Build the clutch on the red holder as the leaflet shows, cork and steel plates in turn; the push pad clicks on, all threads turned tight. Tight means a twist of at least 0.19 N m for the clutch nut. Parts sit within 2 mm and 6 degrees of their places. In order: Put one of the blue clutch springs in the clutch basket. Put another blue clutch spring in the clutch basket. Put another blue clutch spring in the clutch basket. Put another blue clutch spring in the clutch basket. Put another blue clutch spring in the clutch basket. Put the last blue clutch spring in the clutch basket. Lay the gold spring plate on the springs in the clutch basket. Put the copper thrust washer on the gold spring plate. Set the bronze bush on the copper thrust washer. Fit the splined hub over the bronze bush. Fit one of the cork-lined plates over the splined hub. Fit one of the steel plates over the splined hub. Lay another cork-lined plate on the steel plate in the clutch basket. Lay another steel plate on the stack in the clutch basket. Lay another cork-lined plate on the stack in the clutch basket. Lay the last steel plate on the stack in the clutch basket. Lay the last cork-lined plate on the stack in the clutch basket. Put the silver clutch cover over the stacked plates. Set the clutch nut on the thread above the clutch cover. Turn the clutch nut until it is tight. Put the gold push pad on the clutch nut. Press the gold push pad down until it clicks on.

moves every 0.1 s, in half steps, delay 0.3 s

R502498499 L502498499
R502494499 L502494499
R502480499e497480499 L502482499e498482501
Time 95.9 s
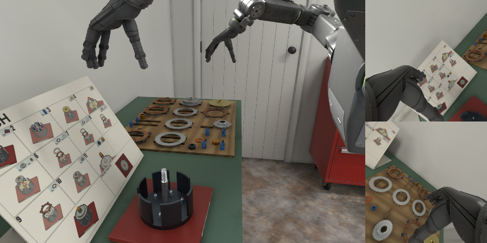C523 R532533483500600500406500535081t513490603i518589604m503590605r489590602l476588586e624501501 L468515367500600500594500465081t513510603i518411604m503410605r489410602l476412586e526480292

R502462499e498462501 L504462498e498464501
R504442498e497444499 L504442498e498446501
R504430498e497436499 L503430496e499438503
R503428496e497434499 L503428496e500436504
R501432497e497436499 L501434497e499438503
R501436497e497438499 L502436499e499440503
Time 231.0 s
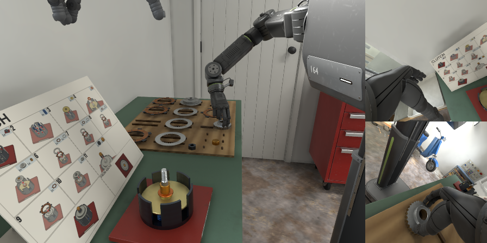C523 R534592475500600500519500402050t513508605i520571605m505571605r491534556l482533550e584505516 L479495325500600500600500506081t513510603i518411604m503410605r489410602l476412586e563459280

Ri500495500
Rt500504500i500495500m500495500
Ri500495500m500495500
Rt500504500i500495500m500495500
Rt500504500i500495500m500495500
Rt500505500i500495500m500495500
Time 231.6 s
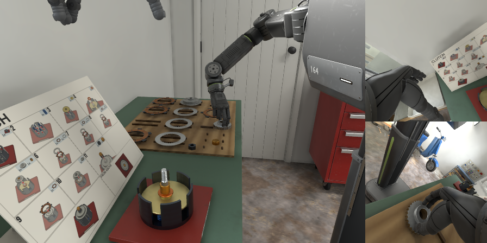C523 R534592475500600500519500402042t513510605i520565605m505566605r491534556l482533550e584505516 L479495325500600500600500506081t513510603i518411604m503410605r489410602l476412586e563459280

Rt500505500i500499500m500501500
Rt500505499i499498499m500499499
Rt501512498i499495499m500496499r500500498l500500499
Rt501517496i499491498m500491497l501500498
Rr500500497
Rt501517496i499490498m499490497l501501498
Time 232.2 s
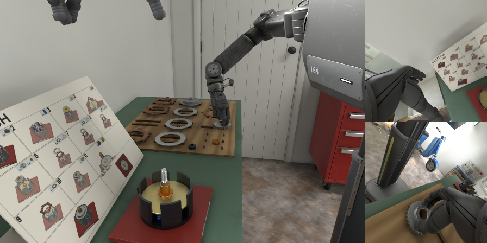C523 R534592475500600500519500402035t512514605i520561605m505561605r491534555l482533550e584505516 L479495325500600500600500506081t513510603i518411604m503410605r489410602l476412586e563459280

Rt501512498i499493499m499493499r500500498l501500498
Rr500500498l500500498
Rr500500498l500500498
Rt501515498m500493498r500500498l500500498
Rt501514498r500500498
R502498498t501517497i499492498m500492497r500501498l500501498
R502492498t501518496r500501498
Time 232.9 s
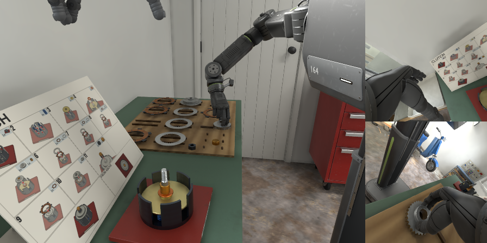C523 R534592475500600500519500402032t513515604i520559605m505560605r491534551l482533546e584505516 L479495325500600500600500506081t513510603i518411604m503410605r489410602l476412586e563459280

R502482498t501516497i499493498m500493498
R500458496t501513498i499494499m500494499r500501499l500501499
R497436490t501515497i499493498m500493498
R490422469t501516497i499492498m500492497r500501499
R480418443t501513498i499494499m500493498r500501499
R466426408500502500500t501514497i499493498m500493497
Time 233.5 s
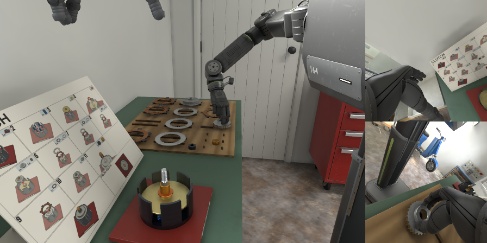C523 R534589475500600500519500402032t513515605i520559605m505560606r492535548l482535543e585505516 L479495325500600500600500506081t513510603i518411604m503410605r489410602l476412586e563459280

R454438381500504500500t501516497m500492497
R445450359t501518496i499492498m500491497
R443456351500506500500e380504479
R442460347498506500500e368498466
R442460347498506500500e361488455
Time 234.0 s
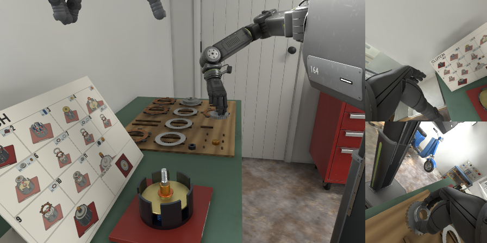C523 R529576463500600501518501402032t512515605i520558605m505559605r492536547l482535543e583504516 L479495325500600500600500506081t513510603i518411604m503410605r489410602l476412586e563459280

R442462347498506500500
R440464347
R440468345498506502500
R440470343498506502500
R440474343498506502500e375488394
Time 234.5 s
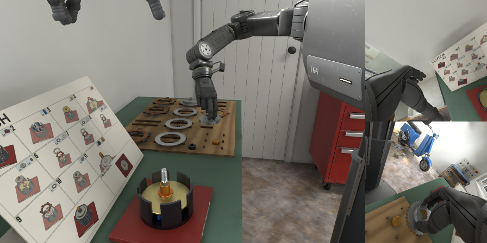C523 R516568432501600501515501401032t512515605i521559605m505560605r492536547l482535543e558504510 L479495325500600500600500506081t513510603i518411604m503410605r489410602l476412586e563459280

R442476343498506502500e384486381
R440480343498506502500e394488372
R440484343498506502500e405492364
R440486343498506502500e417498357
R440490343498506502500e429502350
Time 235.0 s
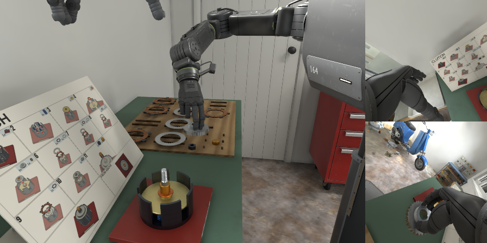C523 R504563402501600501511501401032t512515605i521559605m505560605r492536547l482535543e533502492 L479495325500600500600500506081t513510603i518411604m503410605r489410602l476412586e563459280

R440492347498506502500e442506349
R445494357498506502500e455510355
R455496383
R469498416
R481498451
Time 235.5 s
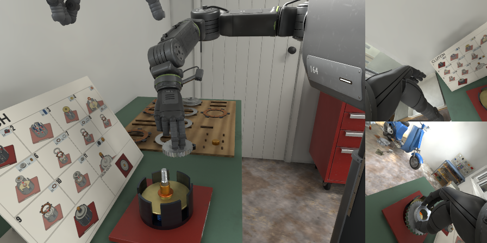C523 R492561372501600501508501400032t512515604i521559605m505560605r492536547l482535543e517501465 L479495324500600500600500506081t513510603i518411604m503410605r489410602l476412586e563459280

hold
hold
hold
hold
hold
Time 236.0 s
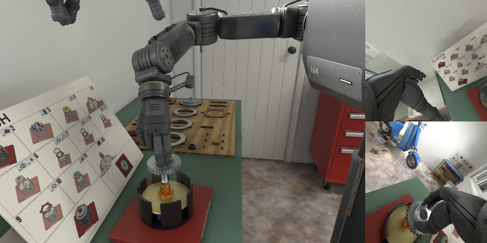C523 R487561358501600500506500400032t512515604i521559605m505560605r492536547l482535543e513503448 L479495324500600500600500506081t513510603i518411604m503410605r489410602l476412586e563459280

hold
hold
R502496504
R502496506
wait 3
R502500502500500502500
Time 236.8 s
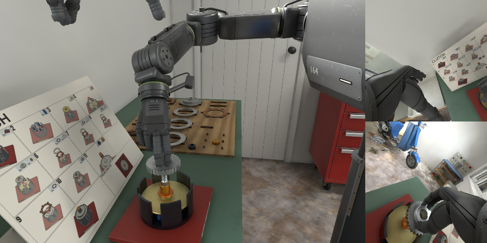C523 R486561358500600500506500400032t512515604i521559605m505560605r492536547l482535543e513503448 L479495324500600500600500506081t513510603i518411604m503410605r489410602l476412586e563459280

R502506502t503517496i498492498m500491496
R504518504498500504500
R504532504
R504544504
R502550502t500518496
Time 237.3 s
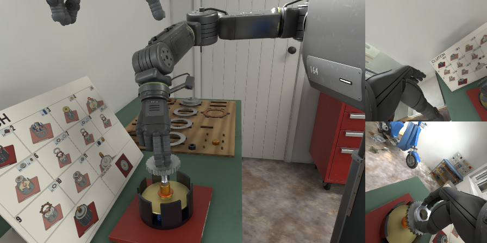C523 R486562358500600500506500400032t513515604i520559605m505559605r492536547l482535543e513503448 L479495324500600500600500506081t513510603i518411604m503410605r489410602l476412586e563459280

R502546502
R502538502e502520494
R504530502e499512490
R504522502e502510496
R504514502
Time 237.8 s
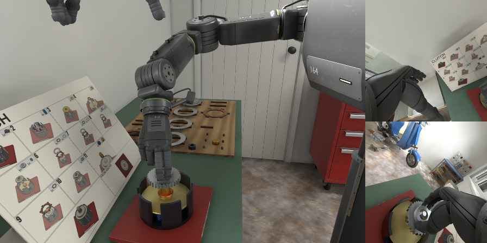C523 R486571358499600499506499400032t513515604i520559605m505559605r492536547l482535543e513508448 L479495324500600500600500506081t513510603i518411604m503410605r489410602l476412586e563459280

R502514504
hold
hold
hold
R502512504
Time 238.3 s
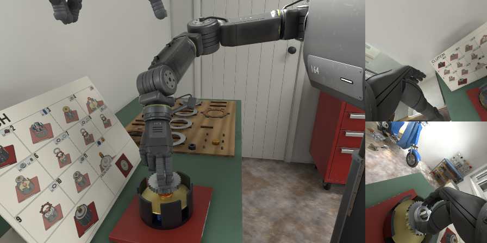C523 R487573358498600499506499400032t512515604i520558605m505559605r492536547l482535543e513509447 L480495324500600500600500506081t513510603i518411604m503410605r489410602l476412586e563459280

R502510504
R502508504
R502504504
R502502504
R502500504
R504502506
hold
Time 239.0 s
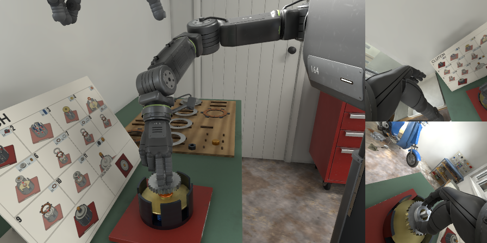C523 R487573358498600499506499400032t512515604i520558605m505559605r492536547l482535543e513510447 L479495324500600500600500506081t513510603i518411604m503410605r489410602l476412586e563459280

R504506504
R502508502
R502510502
hold
hold
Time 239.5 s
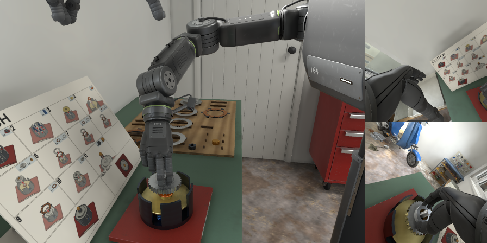C523 R487574359498600499506499400032t512515604i520558605m505559605r492536547l482535543e513510447 L479495324500600500600500506081t513510603i518411604m503410605r489410602l476412586e563459280

R502508502
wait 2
R502510502
R502516502
R502522502
R502530504
R502532504
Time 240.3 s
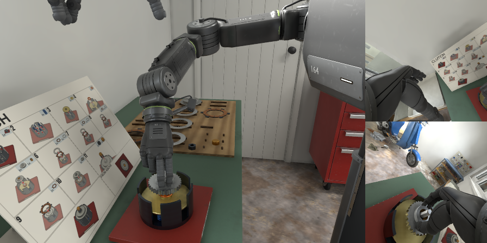C523 R487574358498600499506499400032t512514604i520558605m505559604r492536547l482535543e513510447 L479495324500600500600500506081t513510603i518411604m503410605r489410602l476412586e563459280

R502532504m500493499
hold
hold
R502520504
hold
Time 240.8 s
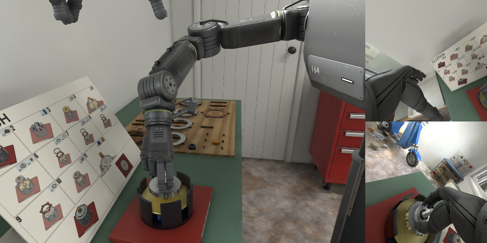C523 R487577358498600499506499400032t512514604i520558605m505559604r492536547l482535543e514512446 L480495324500600500600500506081t513510603i518411604m503410605r489410602l476412586e563459280

hold
R500520504
R500522504
R502524504
R502526504
hold
R502524504
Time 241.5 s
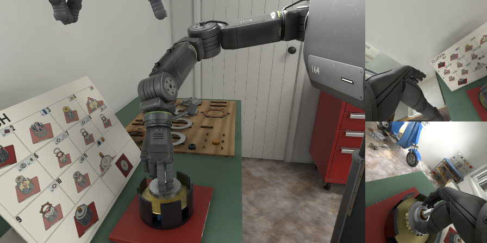C523 R487577358498600499506499400032t512514604i520558605m505559604r492536547l482535543e514512446 L480495324500600500600500506081t513510603i518411604m503410605r489410602l476412586e563459280

hold
hold
hold
hold
R502516504
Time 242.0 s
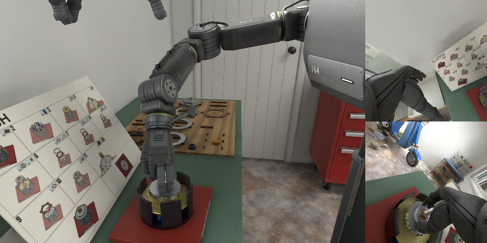C523 R487578358498600499506499400032t512514604i520558605m505559604r492536547l482535543e514513446 L480495324500600500600500506081t513510603i518411604m503410605r489410602l476412586e563459280

R502514504
R502508504
R502502504
R502500504
Rt501514498i499494499m500494499
R502498502t500505500i500498500m500498500
Rt500499500i500500499m500500499
Rt500499500i500501500m500501500
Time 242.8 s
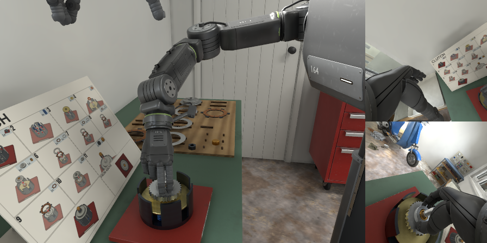C523 R487578358498600499506499400032t512514604i520558605m505559605r492536547l482535543e514513446 L479495324500600500600500506081t513510603i518411604m503410605r489410602l476412586e563459280

Rt500498500i500502500m500502500
Rt500498500i500502500m500502500
Rt500495500i500507500m500507500r500499501l500500501
Ri500509500m500509500r500498503
Rt500498500r500499505l500499503
Rm500505501l501498505
Rt501501500m500502501r500500502
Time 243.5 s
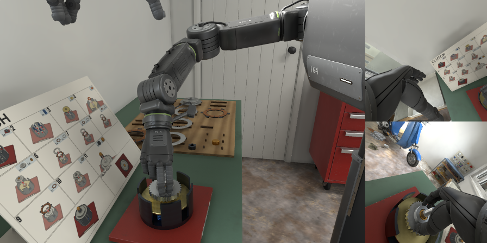C523 R487578358498600499506499400040t512510604i520563605m505563605r492536547l482535543e514513446 L479495324500600500600500506081t513510603i518411604m503410605r489410602l476412586e563459280

R502492504r500500502l500500503
R502482502l500500501
R502462502r500500502l500500501e496472500
R504444502r500500502l500500501
R502430502m500499500
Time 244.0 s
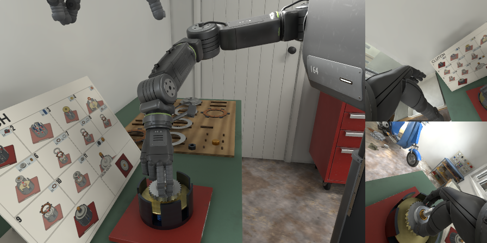C523 R487578358498600499506499400049t512508604i520569605m505570605r492534552l482533548e514513447 L479495324500600500600500506081t513510603i518411604m503410605r489410602l476412586e563459280

R504426502
R502438502l501500501
R502454502
R502472502
hold
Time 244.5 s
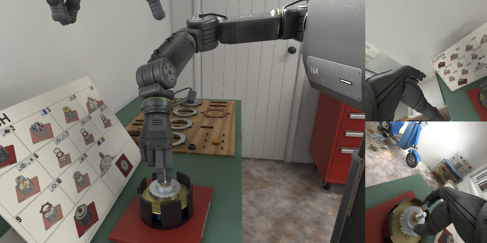C523 R487570358498600499506499400049t513509604i520570605m505570605r492534555l482533549e513506448 L479495324500600500600500506081t513510603i518411604m503410605r489410602l476412586e563459280

hold
hold
hold
hold
Rt500498500i499503501m500496498
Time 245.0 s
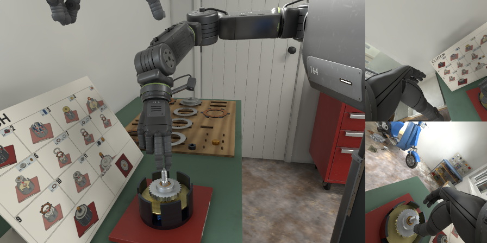C523 R487562358498600499506499400048t513509604i520570605m505570605r492534555l483533550e513503448 L479495324500600500600500506081t513510603i518411604m503410605r489410602l476412586e563459280

Rt500492501i497510501m499484491
Rt500486500i495515500m499470474
Rt500484499i494515498m500473467
Rt500489498m501485469
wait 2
Rm500500498
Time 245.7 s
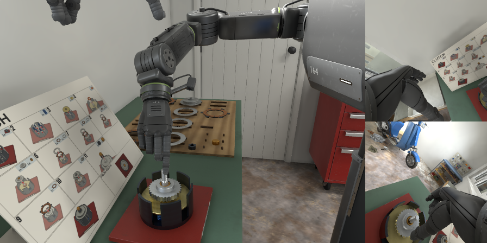C523 R487562358498600499506499400055t513495605i515586605m504541581r492534555l483533550e513503448 L479495324500600500600500506081t513510603i518411604m503410605r489410602l476412586e563459280

R502500506500502500500m500500499
R499498518500506500500
R494498536500512500500t500507501i500498501
R484498571500524500500t500513501i500492501e512482561
R476500604500534500500t500515501i500489501e519476587
